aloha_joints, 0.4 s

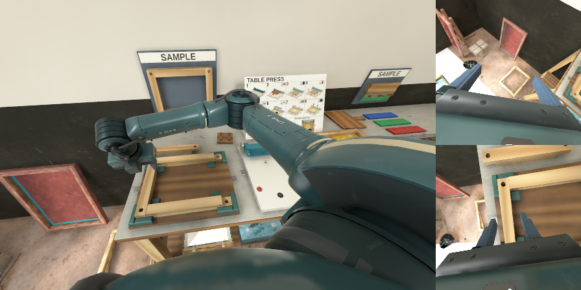R joints 83 20 -89 95 -118 92 99, 511 -61 109, 34 -14 -93, -40 -92 -1, 50. L joints -43 67 86 142 -99 89 28, 330 418 320, 75 11 -65, 7 -99 -9, 110. Torso joints 418. Base. Head -37 41. Camera 96 -51 504, 60 -45 -66, -60 -80 0
[-0.750, 1.165, 1.507, 2.482, -1.736, 1.561, 0.493, 1.00, 1.454, 0.352, -1.554, 1.666, -2.052, 1.609, 1.725, 0.45, 0.418, 0.000, 0.000, 0.000, -0.649, 0.719]

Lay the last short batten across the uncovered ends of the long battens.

[-0.750, 1.165, 1.507, 2.481, -1.736, 1.561, 0.494, 1.00, 1.487, 0.521, -1.533, 1.700, -1.991, 1.476, 1.290, 0.45, 0.418, 0.000, 0.000, 0.000, -0.648, 0.719]
